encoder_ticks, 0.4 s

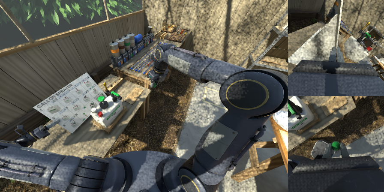R joints -30 27 -6 80 -14 70 -8, 512 -57 384, 17 12 -98, 57 -82 0, 27. L joints 80 58 5 57 63 93 -106, 374 628 152, 84 -53 -15, -39 -77 50, 3. Torso joints 506. Base. Head 0 49. Camera 58 11 798, 65 -1 -76, 0 -100 1
1710,2351,1978,2958,1891,2844,1954,27,2955,2707,2099,2701,2768,3112,843,3,506,0,0,2048,2048,2603

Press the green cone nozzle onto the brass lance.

1710,2351,1978,2958,1891,2844,1954,0,2958,2752,2104,2671,2768,3114,829,0,506,0,0,2048,2048,2603
